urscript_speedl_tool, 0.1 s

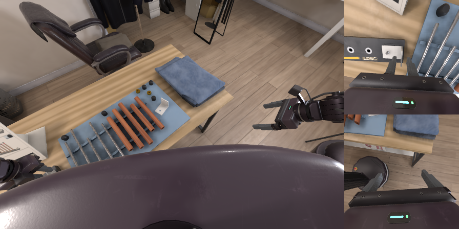R 376 496 239, -39 87 30, 60 0 80, 110. L -527 595 25, 0 100 0, 66 0 75, 28. Base. Head -8 64. Camera 689, 0 90 44, 100 0 0

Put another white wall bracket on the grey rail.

speedl(in_tool([0.000, 0.000, 0.000, 0.00, 0.00, 0.00]), a=5) # right
rq_move(0) # right
speedl(in_tool([-0.008, 0.050, -0.021, -0.02, 0.02, 1.17]), a=5) # left
rq_move(190) # left
set_base([0.000, 0.000, 0.00])
set_head([0.00, 0.00])
